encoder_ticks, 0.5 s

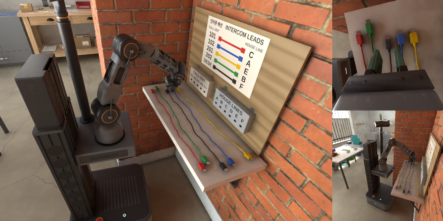R joints -17 18 109 44 56 -107, 450 234 66, -7 58 -81, 99 13 0, 31. Torso joints 399. Base. Camera 116 -806 679, 24 77 -59, 96 -26 5
1851,2252,3283,2547,2680,836,31,399,0,0,2048

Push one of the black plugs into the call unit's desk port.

1819,2295,3304,2594,2605,815,31,399,0,0,2048
